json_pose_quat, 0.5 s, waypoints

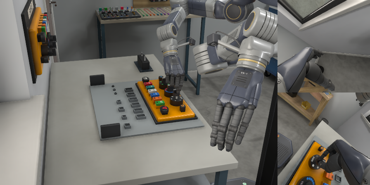R 389 -77 96, 0 0 -100, 0 100 0, 4, tips 15 32 125, 17 57 126, 7 45 64, -10 43 58, -21 42 52. L 473 505 282, 0 0 -100, -73 -68 0, 96, tips 15 12 123, 21 -106 124, 4 -106 125, -13 -107 122, -28 -104 102. Base. Camera 785 1051 673, -18 -88 -45, -98 21 -1
{"right": {"position": [0.389, -0.077, 0.096], "rotation": [0.001, -0.001, 1.000, 0.000], "gripper": 0.004, "thumb": [0.015, 0.032, 0.125], "index": [0.017, 0.057, 0.126], "middle": [0.007, 0.045, 0.064], "ring": [-0.010, 0.043, 0.058], "little": [-0.021, 0.042, 0.052]}, "left": {"position": [0.473, 0.505, 0.282], "rotation": [0.000, -0.916, 0.401, 0.001], "gripper": 0.096, "thumb": [0.015, 0.012, 0.123], "index": [0.021, -0.106, 0.124], "middle": [0.004, -0.106, 0.125], "ring": [-0.013, -0.107, 0.122], "little": [-0.028, -0.104, 0.102]}, "base": [0.000, 0.000, 0.000]}

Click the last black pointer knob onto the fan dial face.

{"right": {"position": [0.388, -0.075, 0.088], "rotation": [0.003, 0.011, 1.000, 0.009], "gripper": 0.000, "thumb": [0.016, 0.040, 0.123], "index": [0.018, 0.049, 0.123], "middle": [0.007, 0.045, 0.065], "little": [-0.021, 0.041, 0.052]}}
